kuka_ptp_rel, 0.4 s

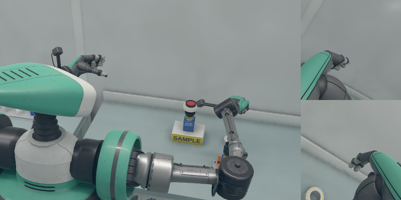R joints 46 82 -40 97 45 -43 41, 585 -504 160, 33 -18 -93, 91 -19 36, 76, tips 15 1 124, 23 92 125, 6 92 125, -9 40 66, -22 39 59. L joints 35 -1 -19 135 14 -81 87, 483 -13 374, 38 -90 -20, -92 -38 -1, 96, tips 15 12 123, 21 -106 124, 4 -106 125, -13 -107 122, -28 -104 102. Torso joints 266. Base. Camera -754 -450 1126, 81 17 -57, 21 -98 1

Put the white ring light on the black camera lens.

R: PTP_REL {A1 3.03, A2 -4.82, A3 -6.22, A4 -10.55, A5 16.34, A6 10.32, A7 -30.81}
R: GRIP(75.9)
L: PTP_REL {A1 -0.31, A2 0.09, A3 -0.01, A4 0.02, A5 0.01, A6 0.24, A7 -0.05}
SET_torso({t1 1.2})
